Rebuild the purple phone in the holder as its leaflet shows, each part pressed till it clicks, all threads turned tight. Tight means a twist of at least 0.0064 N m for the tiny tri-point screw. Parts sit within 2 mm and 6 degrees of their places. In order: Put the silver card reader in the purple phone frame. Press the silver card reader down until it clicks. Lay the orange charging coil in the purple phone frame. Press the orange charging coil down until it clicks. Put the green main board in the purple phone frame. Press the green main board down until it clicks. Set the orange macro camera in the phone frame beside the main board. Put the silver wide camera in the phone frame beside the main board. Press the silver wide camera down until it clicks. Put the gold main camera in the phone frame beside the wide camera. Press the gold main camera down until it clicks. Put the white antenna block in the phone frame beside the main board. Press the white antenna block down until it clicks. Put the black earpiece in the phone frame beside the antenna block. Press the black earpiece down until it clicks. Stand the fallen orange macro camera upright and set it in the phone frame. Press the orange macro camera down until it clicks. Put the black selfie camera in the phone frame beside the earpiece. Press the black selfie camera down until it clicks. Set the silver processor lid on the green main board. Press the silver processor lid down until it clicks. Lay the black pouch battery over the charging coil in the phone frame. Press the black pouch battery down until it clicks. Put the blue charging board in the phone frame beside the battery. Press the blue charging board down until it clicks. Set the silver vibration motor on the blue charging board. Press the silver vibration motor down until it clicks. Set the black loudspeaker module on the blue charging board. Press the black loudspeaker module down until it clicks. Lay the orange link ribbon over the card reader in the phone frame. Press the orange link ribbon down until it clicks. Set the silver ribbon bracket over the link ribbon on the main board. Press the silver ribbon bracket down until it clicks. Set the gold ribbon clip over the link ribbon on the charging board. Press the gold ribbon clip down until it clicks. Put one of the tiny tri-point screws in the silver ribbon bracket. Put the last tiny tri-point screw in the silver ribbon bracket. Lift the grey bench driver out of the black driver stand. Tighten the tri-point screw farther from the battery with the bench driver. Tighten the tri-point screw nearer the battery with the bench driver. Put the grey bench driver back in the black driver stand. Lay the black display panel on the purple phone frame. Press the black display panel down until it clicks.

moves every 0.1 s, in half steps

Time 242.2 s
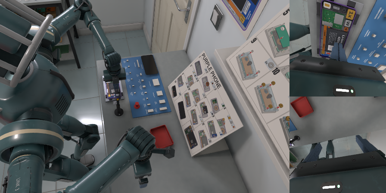C555 R501682306501600501520500402110e447615254 L470745435501600496598500520002e430663495

L500494500500500500506
hold
L502498500500500500512
hold
L502500498500500500503
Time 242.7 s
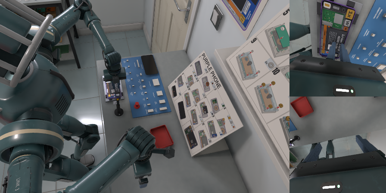C555 R501682306501600501520500402110e447615254 L471744435501600496598500520015e430662495

L502500498
hold
L502500500
hold
hold
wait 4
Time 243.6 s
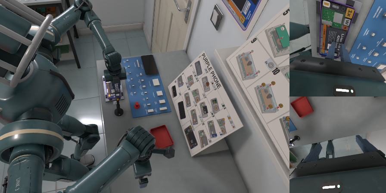C555 R501682306501600501520500402110e447615254 L471744435501600496598500520018e430662494

L500502500500500500497
L500504500
L500504498
L502504498
L502506500
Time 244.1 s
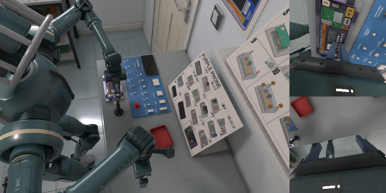C555 R501682306501600501520500402110e447615254 L471745434501600496598500520015e431663494

L500506500
hold
hold
hold
L500502500500500500492
hold
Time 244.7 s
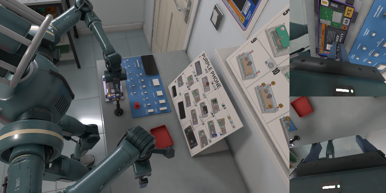C555 R501682306501600501520500402110e447615254 L472745435502600497598499520007e431663494

hold
hold
hold
L498502500500500500497
L498502500500500500503
hold
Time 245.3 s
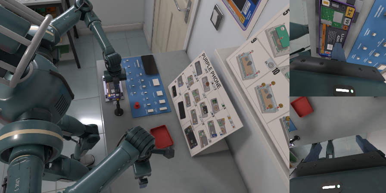C555 R500682306501600501520500402110e447615254 L471745434501600497598499520001e431663494

hold
hold
L502502502
hold
hold
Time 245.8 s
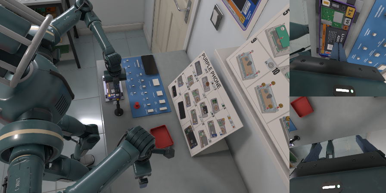C555 R500682306501600501520500402110e447615254 L471745434501600497598499520002e431663494

L500502504
L501502506
L499504510
L497504512
L497504512
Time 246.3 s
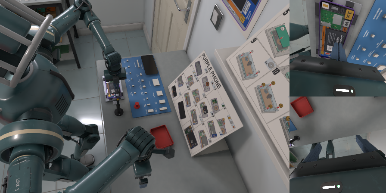C555 R500682306501600501520500402110e447615254 L471745436502600497598499520002e429663495

L497504508
hold
L498504504
hold
hold
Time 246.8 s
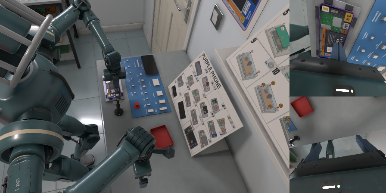C555 R500682306501600501520500402110e447615254 L471745437502600496598499520002e428663495

hold
L498500504
L495498507
L486498503
L478498498
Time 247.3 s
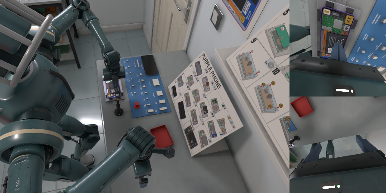C555 R501682306501600501520500402110e447615254 L469745438501600497598499520002e427663496

L471500495
L471502495
L479502496
L488504497
hold
